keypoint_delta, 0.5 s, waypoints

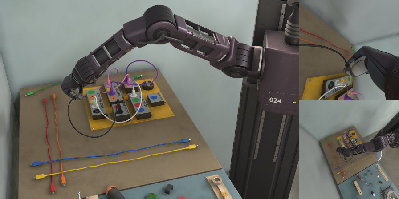R -266 705 1100, 13 91 40, -94 -2 35, 2, tips 12 29 104, 13 49 105, 5 38 52, -9 36 47, -18 35 42. Base. Camera 829, -1 55 84, 100 1 0

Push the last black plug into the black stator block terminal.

R505571466463473555469473541t502509497i501493497m500500500r500500500l501499500 B500500500
